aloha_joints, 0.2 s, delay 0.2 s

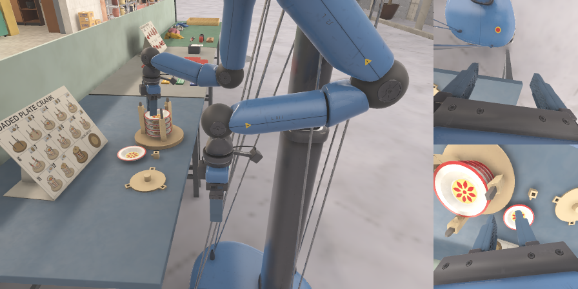R joints 20 -3 104 0 -95 -49, 420 -338 187, 10 -4 -99, -48 87 -8, 35. L joints 0 -54 134 0 -80 0, 115 216 190, 0 0 -100, 0 100 0, 94. Torso joints 844. Base. Camera 90 778 681, 4 -86 -50, -100 -6 1
[0.007, -0.943, 2.339, 0.000, -1.396, -0.007, 1.00, 0.341, -0.050, 1.815, -0.007, -1.661, -0.849, 0.37, 0.844, 0.000, 0.000, 0.000]

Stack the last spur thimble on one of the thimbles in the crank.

[0.003, -0.943, 2.338, 0.000, -1.396, -0.003, 1.00, 0.225, -0.165, 1.621, 0.058, -1.276, -0.427, 0.37, 0.844, 0.000, 0.000, 0.000]
